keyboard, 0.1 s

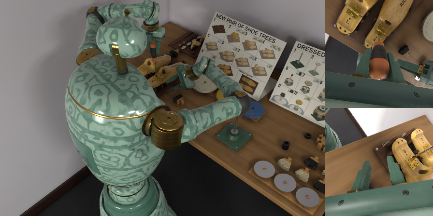R -24 1021 1169, -77 62 14, -27 -51 81, 33. L -93 899 1285, 0 100 0, 93 0 -37, 29. Base. Camera 1982, -4 71 71, 100 6 0

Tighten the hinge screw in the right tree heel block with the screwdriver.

L> e13 x10
